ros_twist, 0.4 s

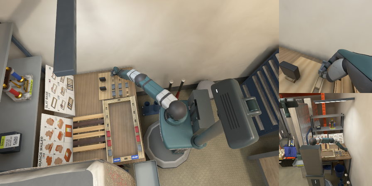R 530 -571 58, 52 4 -86, 2 -100 -3, 0, tips 15 36 124, 16 53 125, 6 44 66. Base. Camera 265 345 1640, 1 -41 -91, -100 5 -3

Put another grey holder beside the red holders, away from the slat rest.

twist: {linear: {x: -0.066, y: 0.148, z: 0.087}, angular: {x: 0.13, y: 0.04, z: 0.00}}
gripper: {position: 0.000}
thumb: {thumb_x: 0.000, thumb_y: 0.000, thumb_z: 0.000}
index: {index_x: 0.000, index_y: 0.000, index_z: 0.000}
middle: {middle_x: 0.000, middle_y: 0.000, middle_z: 0.004}
cmd_vel: {linear: {x: 0.000, y: 0.000}, angular: {z: 0.000}}
